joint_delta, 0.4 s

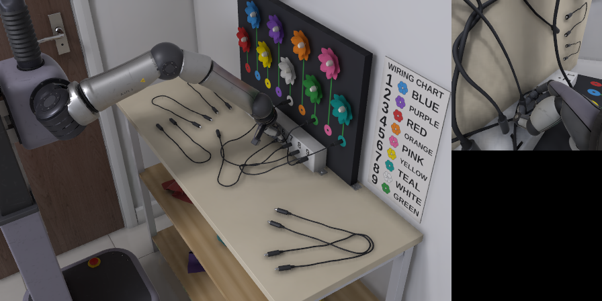R joints 114 11 -7 67 -125 34 14, 647 -240 30, 60 -29 -75, -1 93 -37, 2, tips 19 28 91, 16 47 93, 6 38 53, -8 36 46. Torso joints 724. Base. Camera -89 -1319 1013, 36 70 -62, 87 -49 -6

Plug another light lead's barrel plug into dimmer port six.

R497499498491502499502498t499521487i505479484m500500500r500500500 B500500500
